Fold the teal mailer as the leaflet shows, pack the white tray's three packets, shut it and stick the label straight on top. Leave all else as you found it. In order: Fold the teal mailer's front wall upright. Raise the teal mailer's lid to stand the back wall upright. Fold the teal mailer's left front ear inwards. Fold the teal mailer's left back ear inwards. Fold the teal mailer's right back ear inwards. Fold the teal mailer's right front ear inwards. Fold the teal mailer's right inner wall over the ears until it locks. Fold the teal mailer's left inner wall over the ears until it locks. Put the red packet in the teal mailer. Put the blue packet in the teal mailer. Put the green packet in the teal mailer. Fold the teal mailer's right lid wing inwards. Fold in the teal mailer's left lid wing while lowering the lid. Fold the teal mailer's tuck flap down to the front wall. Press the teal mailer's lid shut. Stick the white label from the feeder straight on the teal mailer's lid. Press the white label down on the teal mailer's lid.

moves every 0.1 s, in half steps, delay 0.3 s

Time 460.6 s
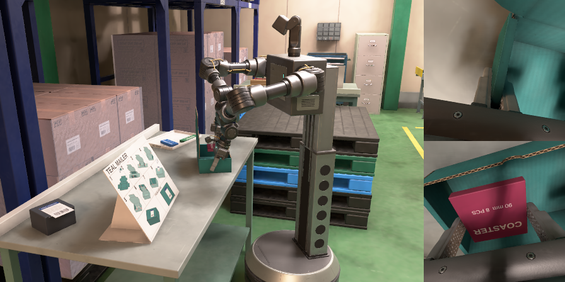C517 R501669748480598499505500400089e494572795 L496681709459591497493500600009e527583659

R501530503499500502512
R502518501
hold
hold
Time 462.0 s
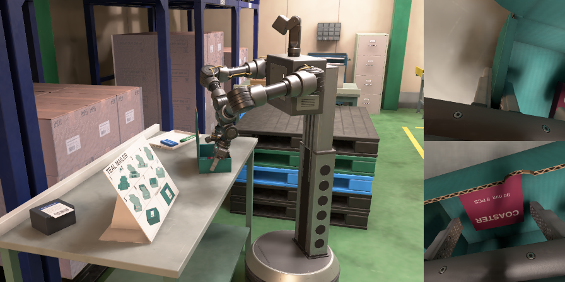C517 R502669749479598498505499400101e494570797 L495681709459591497492500600009e527583659

R499488625499516497500e484476608
R499498629499514497497e487492616
R498500627501514498500
R495500628502516496497
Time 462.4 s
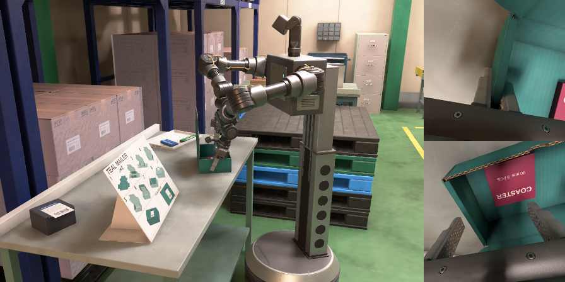C517 R501660764480598500499499400095e491559812 L496681709459591497492500600009e527583659

R488500625500518496500
R467500618499522497497
R443502607499526497500
R415504586500530496497
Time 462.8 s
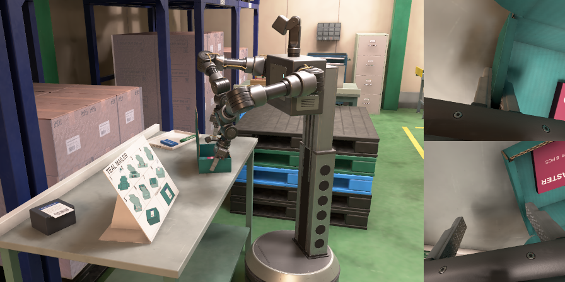C517 R500660791482598501487499401089e490559836 L495681709459591497492500600009e527583659

R397504566500532496500
R386504551500534496497
R384504545499534497500
R383504543497534497497
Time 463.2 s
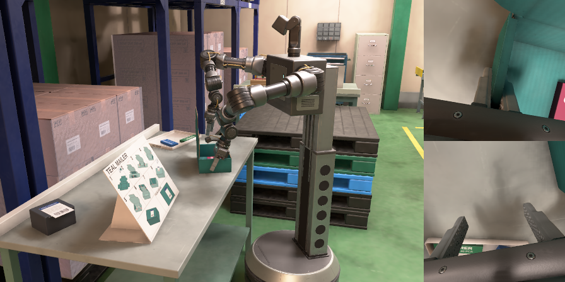C517 R489661807484599503472499404083e495560857 L495681709459591497492500600009e527583659

R382504545497532497500
R382502545499532497497
R383504543499532497500
R383504543499534497497
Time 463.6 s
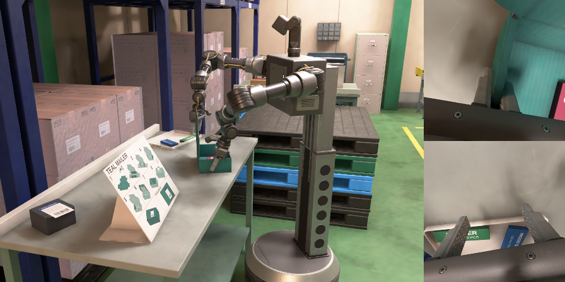C517 R467662815488599505452499412077e496562859 L495681709459591497492500600009e527583659

R386504542499532497500
R399502536499528497500
R420502528501522498500
R453500515500514500500
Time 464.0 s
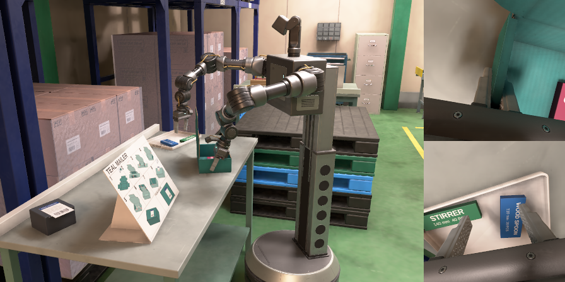C517 R445662824492600506434499425071e493566851 L495681709459591497492500600009e527583659

R481500505
hold
hold
hold
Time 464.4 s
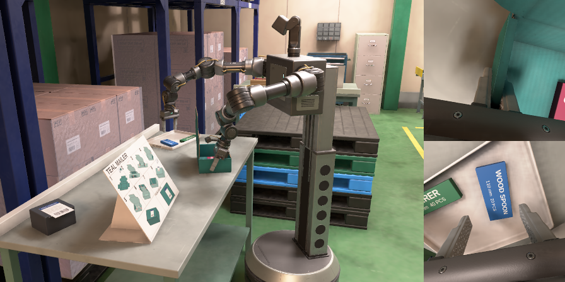C517 R432663828495600506425500434071e490570841 L495681709459591497493500600009e527583659

hold
hold
hold
R501500498
